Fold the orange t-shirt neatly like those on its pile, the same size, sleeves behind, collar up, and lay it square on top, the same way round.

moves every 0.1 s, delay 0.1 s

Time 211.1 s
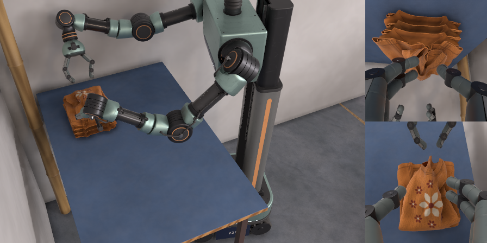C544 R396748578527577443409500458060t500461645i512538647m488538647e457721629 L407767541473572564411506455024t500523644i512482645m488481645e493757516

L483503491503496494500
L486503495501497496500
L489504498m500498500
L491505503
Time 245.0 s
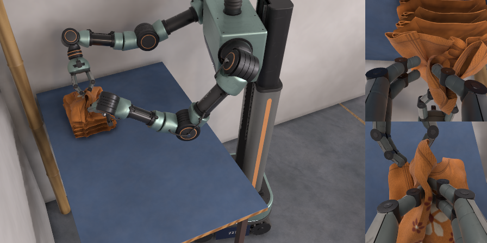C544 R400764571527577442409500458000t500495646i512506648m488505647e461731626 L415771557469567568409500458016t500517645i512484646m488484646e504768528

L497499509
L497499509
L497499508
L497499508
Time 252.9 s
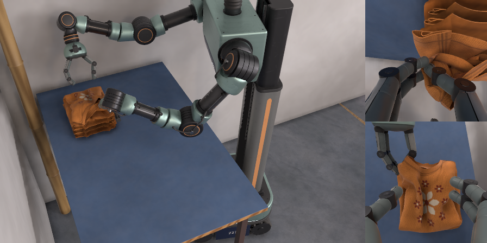C544 R398750576525580445409500458070t500456645i512543646m488543646e458724627 L424773565476567570408508461000t500505646i512496647m488495648e508770535

L508501503501501498500
L508502503501501498500
L507503502501501497500
L506504502501501497500
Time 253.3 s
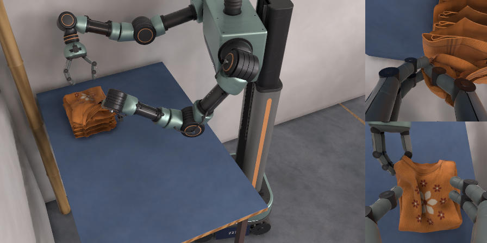C544 R398750576525580445409500458070t500456645i512543646m488543646e458724627 L427774566480567572408513462000t500505646i512496647m488495648e509771535

L504505501501501497500
L504506501501501497500
L503506500501501497500
L503505500501501498500
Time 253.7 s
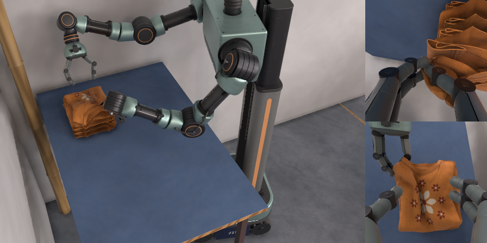C544 R398750576525580445409500458070t500456645i512543646m488543646e458724627 L428777566483566573408517464000t500505646i512496647m488495648e510771535

L502503500
hold
hold
hold
L499498500
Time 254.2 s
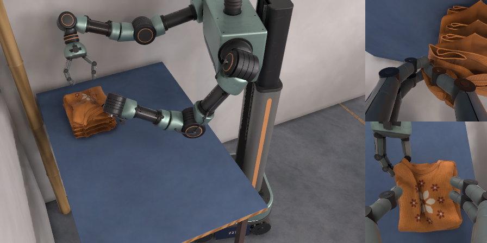C544 R398750576525580445409500458070t500456645i512543646m488543646e458724627 L428778566484566573408517464000t500505646i512496647m488495648e510772534

L497498499
L496499499
L496499499
L496498499
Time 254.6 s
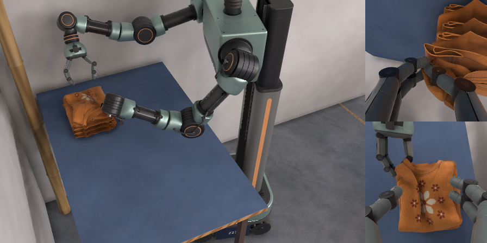C544 R398750576525580445409500458070t500456645i512543646m488543646e458724627 L427778566484566573408517464000t500505646i512496647m488495648e508771534

L496498498
hold
hold
hold
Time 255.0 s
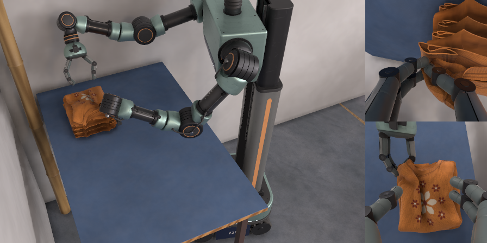C544 R398750576525580445409500458070t500456645i512543646m488543646e458724627 L425777565484566573408517464000t500506646i512496647m488495648e507770533

hold
Lt500474484i500520489m500522488
Lt500490493i500506495m500507495
Lt500506498i500492499m500493498
Lt500511500i500489500m500490499
Lt500512501i500488501m500489500
Lt500508501i500492501
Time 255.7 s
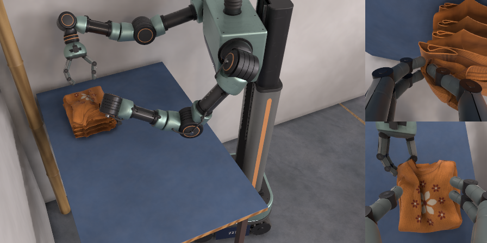C544 R398750576525580445409500458070t500456645i512543646m488543646e458724627 L425777565484566573408517464010t500514645i512487647m488487646e507770533

Lt500502500i500497500m500497500
Lm500500501
Li500501500m500501500
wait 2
L503499498
L505499494
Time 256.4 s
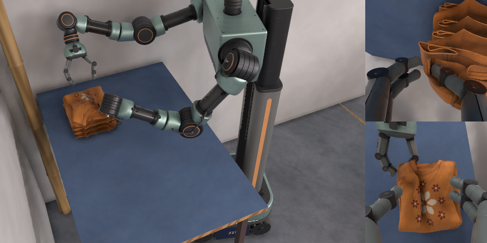C544 R398750576525580445409500458070t500456645i512543646m488543646e458724627 L425777565484566573408517464014t500516645i512485647m488485646e508770533

L506499491
L507499490
L507499489501501500500
L508498488
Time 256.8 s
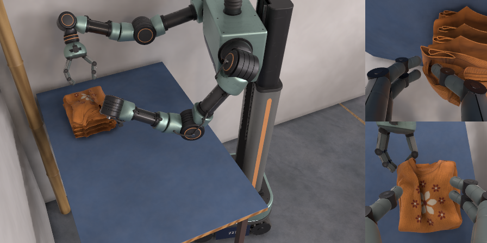C544 R398750576525580445409500458070t500456645i512543646m488543646e458724627 L428777561484566574408517465014t500516645i512485647m488485646e509771529

L508498487
L509497487
L508497486
L507496485
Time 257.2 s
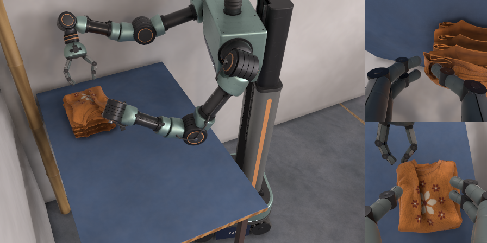C544 R398750576525580445409500458070t500456645i512543646m488543646e458724627 L431777556484565574408518465014t500516645i512485647m488485646e511772523

L505497485
L504497485499500500500
L502496486499499501500
L500496486499499502500
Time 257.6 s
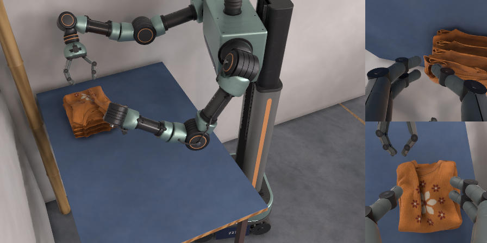C544 R398750576525580445409500458070t500456645i512543646m488543646e458724627 L432776550484566573408517465014t500516645i512485647m488485646e513772517

L498496486499499503500
L497496486499499503500
L496497488499499503500
L496497489499499503500
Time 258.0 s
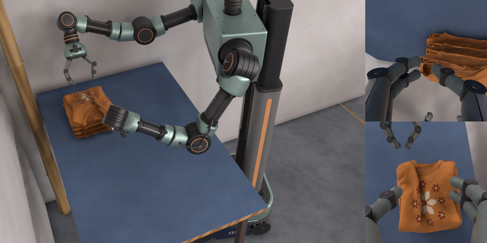C544 R398750576525580445409500458070t500456645i512543646m488543646e458724627 L431774544481566572408513463014t500516645i512485647m488485646e513771511

L496497491499499503500
L496497492499499503500
hold
hold
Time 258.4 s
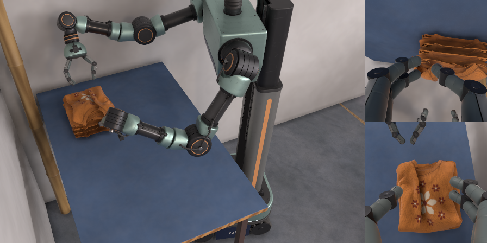C544 R398750576525580445409500458070t500456645i512543646m488543646e458724627 L429774540477567571408509462014t500516645i512485647m488485646e513770509

hold
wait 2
L498498498500499501500t500508500i500491500m500491500
L496497495499499502500t500517500i500483500m500483500
L494496493499499502500t500524500i500476500m500476500
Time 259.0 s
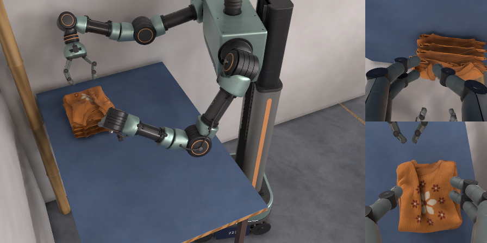C544 R398750576525580445409500458070t500456645i512543646m488543646e458724627 L428773539476567571408508461028t500523646i512478647m488478647e513769508

L493496493499499502500t500527500i500473500m500473500
L491496492499498503500t500527500i500472500m500472500
L491495491499498503500t500525500i500474500m500474500
L491495491499499503500i500483499
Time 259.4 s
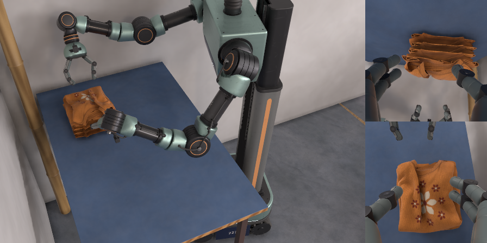C544 R398750576525580445409500458070t500456645i512543646m488543646e458724627 L424772535472567569409504459093t500556646i512446648m488446647e511768506

L492496492498499503500
L493497493
L495497495499499502500
L498497498
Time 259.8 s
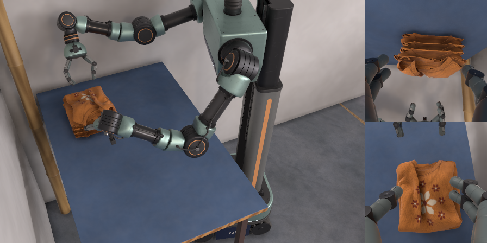C544 R398750576525580445409500458070t500456645i512543646m488543646e458724627 L420771532469567567409500458109t500564646i512437647m488437647e510766504

L500498500
hold
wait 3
R503502500502500500500t500506500i500495500m500495500
R505505498504500501500
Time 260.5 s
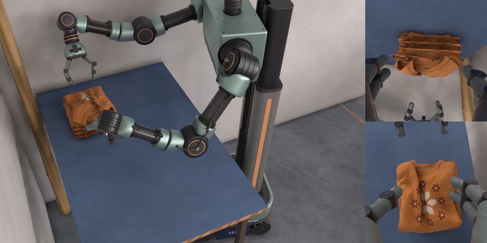C544 R398750576525580446409500458069t500457645i512542646m488542646e458724627 L420771532468567567409500458110t500564646i512437647m488437647e510766504

R507509497506500503500i500495500m500495500
R507510496507500504500t500503500
R507511496507500503500t500511499i500491499m500491499
R507513496508500503500t500503500i500497500m500497500
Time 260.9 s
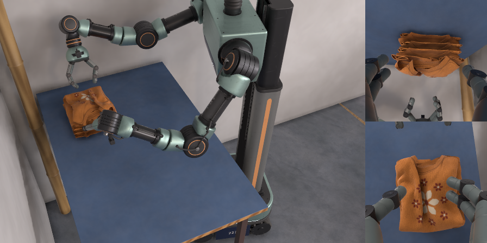C544 R400755574522586453409500458056t500464645i512536646m488536646e461728623 L420771532468567567409500458110t500564646i512437647m488437647e510766504

R507514497508500504500t500498500i500500501m500500501
R507515496508500504500t500495501i500503501m500503501 L501499500
R506515497507500503500i500502500m500502500
R505516497507500503500
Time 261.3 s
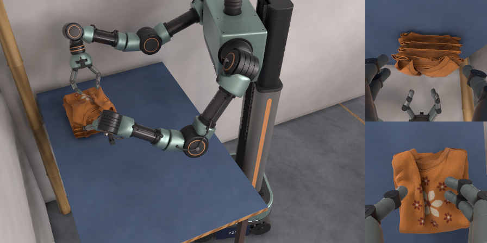C544 R403762573518591463409500458056t500463645i512536647m488536647e464732619 L420771532468567567409500458110t500564646i512437647m488437647e510766504

R504516497507500503500
R505516497507500503500
R504515498505500503500
R503515499503500502500
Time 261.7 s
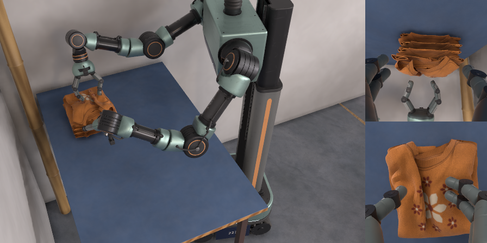C544 R404769571514595472409501458057t500462646i512536647m488536646e468735615 L420771531468567567409500458110t500564646i512437647m488437647e510766504

R502513501
R501512501
R501511501
R501509501
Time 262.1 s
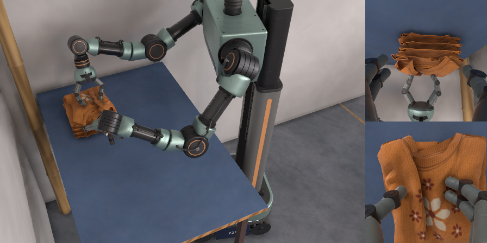C544 R404774571513595473409501458057t500462646i512536646m488536646e469737615 L420771532468567567409500458110t500564646i512437647m488437647e510766504

R501505501
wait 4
Rt500497500i500503500m500504500
R501499501t500488500i500512500m500514500
R500500500t500484500i500516500m500521500
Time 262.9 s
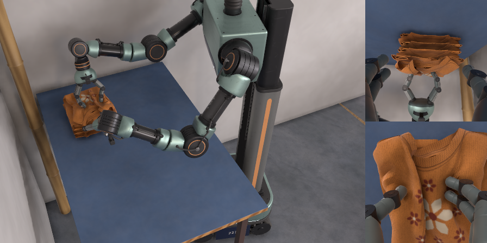C544 R404776571513595473409500458064t500459646i512540647m488540647e469738615 L420771531468567567409500458110t500564646i512437647m488437647e510766504

R499500500m500519499
R499500500m500507500
R499500500i500503500
R499500500m500497500
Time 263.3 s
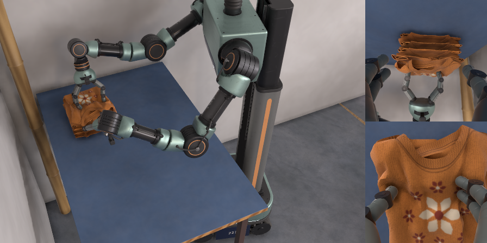C544 R403776571513595473409501458090t500447646i512552647m488555646e468737615 L420771531468567567409500458110t500564646i512437647m488437647e510766504

R499500500
R499500500
hold
hold
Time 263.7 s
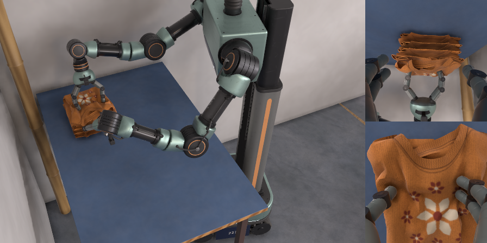C544 R402777570513595473409501458089t500446646i512553647m488552646e467735615 L420771532468567567409500458110t500564646i512437647m488437647e510766504

hold
hold
R502494501
R502489501
R501485501
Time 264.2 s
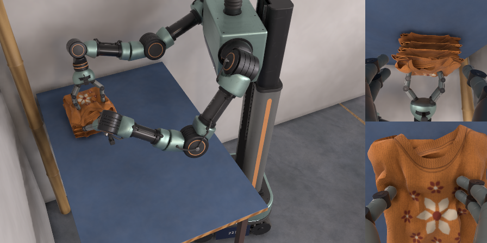C544 R402775571513595473409500458089t500446646i512553647m488552646e467735615 L420771532468567567409500458110t500564646i512437647m488437647e510766504

R501483501
R501482502499499500500
R501481503498499500500
R499479505495500499500
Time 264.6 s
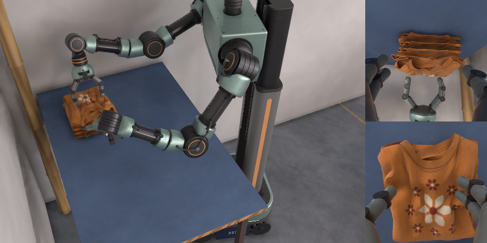C544 R402768571513595472410500457089t500446646i512553647m488553646e466733615 L420771531468567567409500458110t500564646i512437647m488437647e510766504

R499479505493500497500
R498479507491500495500
R497480507490500495500
R497481507490500495500
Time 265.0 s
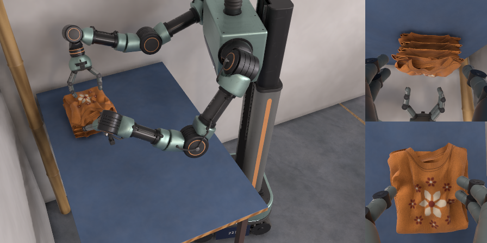C544 R401759573518590461410500457089t500446646i512553647m488553646e463729620 L420771532468567567409500458110t500564646i512437647m488437647e510766504

R497481507490500496500
R497483507491500496500
R497484507491500496500
R498487507492500496500
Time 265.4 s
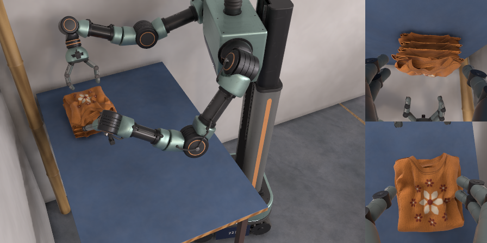C544 R399752575524583450410500457089t500446646i512553647m488553646e459725625 L420771532468567567409500458110t500564646i512437647m488437647e510766504

R499489506493500497500
R500493504
hold
hold
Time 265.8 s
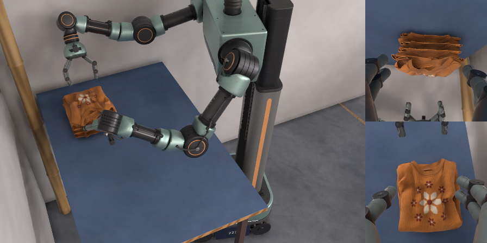C544 R398750576526579445410500457089t500446646i512553647m488553646e458724628 L420771532468567567409500458110t500564646i512437647m488437647e510766504

hold
hold
hold
R502500501
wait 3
R501497500499500500500t500491500i500508500m500509500 L502494499t500508500i500491500m500492500
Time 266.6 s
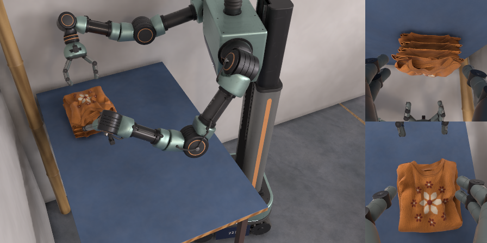C544 R398750576526579445410500457089t500446646i512553647m488553646e458724628 L420771532468567567409500458110t500564646i512437647m488437647e510766504

R501494500t500485500i500517500m500516500 L503488497t500509500i500489500m500489499
R501492501499500499500t500483501i500515501m500516501 L504483494t500508500m500491500
R501491501499500499500i500512500m500511501 L504482493t500505500m500496500
R500491501i500507499m500507500 L504479493
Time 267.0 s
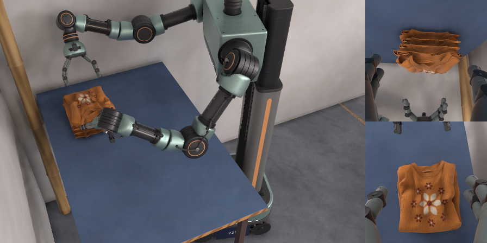C544 R398747576527578444410500457124t500429647i512570647m488570647e457722628 L421765529468567567409500458126t500574646i512426646m488426646e509764501

R500491500499500500500t500496499 L504479493
R501490500498500500500 L505479493
R501491501498500499500i500501500 L505480494
R501492501 L504482494
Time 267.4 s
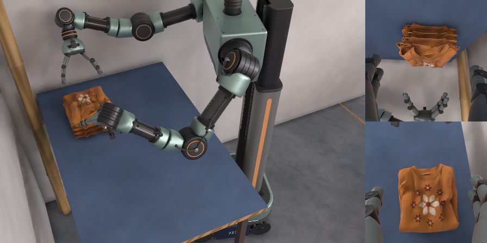C544 R397744575527577442410500457126t500425646i512574646m488573647e457719628 L423757526468567567409500458126t500576646i512426647m488426647e508761497

R501493501 L503486496
L502491498
hold
hold
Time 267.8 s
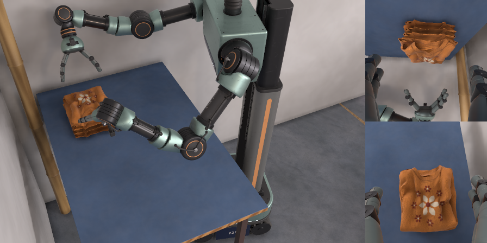C544 R397742575528577442410500457126t500425645i512574647m488573647e456717628 L423753525468567567409500458126t500576646i512426647m488426647e507759495

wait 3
B493500500
B481500500
L504498501 B467500500
B455500500
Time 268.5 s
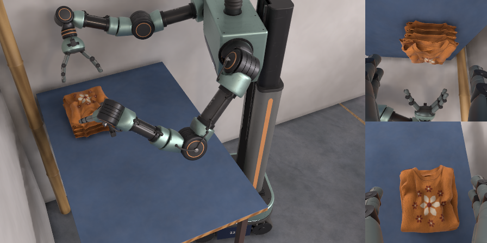C544 R400743576528576442410501457126t500425645i512574647m488573647e463718629 L427754525469567568409501458126t500576646i512426647m488426647e514759496

B446500500
B438500500
B435500500
B436500500
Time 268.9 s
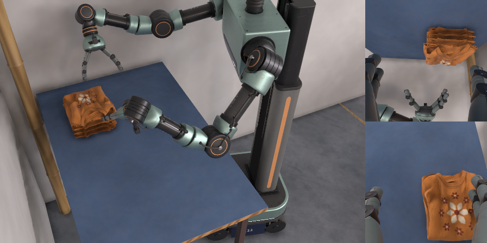C544 R425742580528577442410500457126t500425645i512574647m488573647e488718633 L452753529468567567409500458126t500576646i512426647m488426647e539759499

B439500501
B445500501
B454500500
B465500500
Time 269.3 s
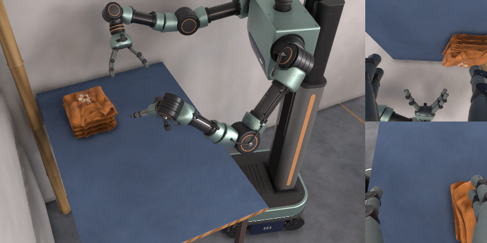C544 R450742583528577442410500457126t500425645i512574647m488573647e510717636 L476753533468567567409500458126t500576646i512426647m488426647e561759503

B477500500
hold
hold
hold
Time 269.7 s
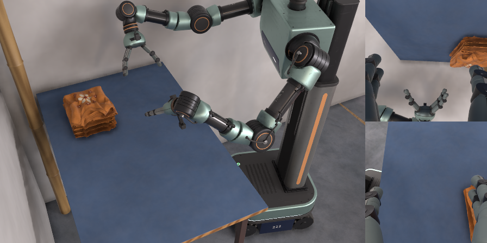C544 R458742584528577442410500457126t500425645i512574647m488573647e516716637 L484753534468567567409500457126t500576646i512426647m488426647e567759504

hold
L504497501
hold
R503498501
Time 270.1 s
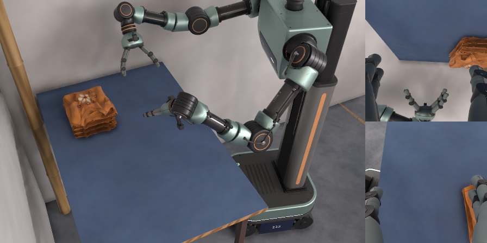C544 R457742584528577442410500457126t500425645i512574647m488573647e516717637 L483753534468567567409500458126t500576646i512426647m488426647e567759504

hold
hold
hold
hold
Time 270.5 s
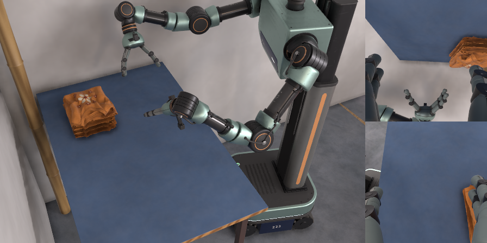C544 R457742584528577442410500457126t500425645i512574647m488573647e516717637 L483753534468567567409500458126t500576646i512426647m488426647e567759504

hold
hold
hold
hold
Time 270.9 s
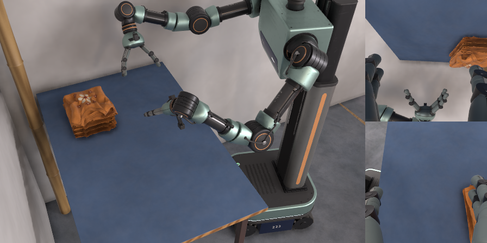C544 R457742584528577442410500457126t500425645i512574647m488573647e516717637 L483753534468567567409500458126t500576646i512426647m488426647e567759504

hold
hold
hold
hold
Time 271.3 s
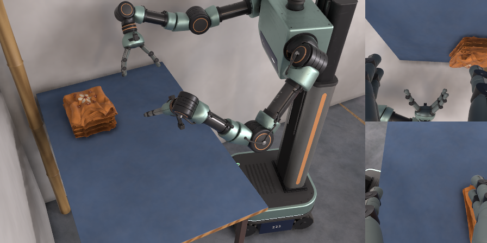C544 R457742584528577442410500457126t500425645i512574647m488573647e516717637 L483753534468567567409500458126t500576646i512426647m488426647e567759504

hold
hold
hold
hold
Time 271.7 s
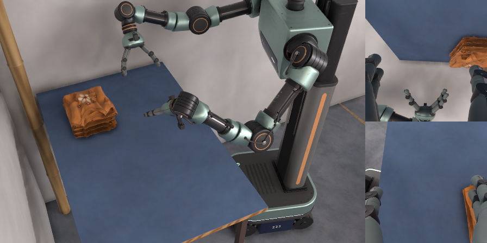C544 R457742584528577442410500457126t500425645i512574647m488573647e516717637 L483753534468567567409500458126t500576646i512426647m488426647e567759504

done
